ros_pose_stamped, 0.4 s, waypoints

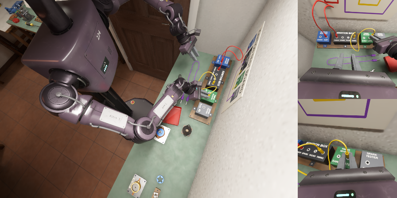R 624 31 952, 82 0 -57, -1 -100 -1, 10. L 537 233 1061, 56 -24 -79, -39 -92 0, 23. Base. Camera 442 -338 1759, -20 36 -91, 98 14 -16
right_pose: {position: {x: 0.6242, y: 0.0312, z: 0.9516}, orientation: {x: -0.886, y: 0.005, z: -0.464, w: 0.002}}
right_gripper: {position: 0.0102}
left_pose: {position: {x: 0.5372, y: 0.2330, z: 1.0614}, orientation: {x: 0.928, y: -0.186, z: 0.316, w: 0.064}}
left_gripper: {position: 0.0230}
base: {forward: 0.0000, left: 0.0000, turn_left: 0.000}

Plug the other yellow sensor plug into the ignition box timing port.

right_pose: {position: {x: 0.6237, y: 0.0313, z: 0.9452}, orientation: {x: -0.887, y: 0.004, z: -0.463, w: 0.002}}
right_gripper: {position: 0.0003}
left_pose: {position: {x: 0.5376, y: 0.2331, z: 1.0611}, orientation: {x: 0.928, y: -0.186, z: 0.316, w: 0.064}}
base: {forward: 0.0000, left: 0.0002, turn_left: 0.000}
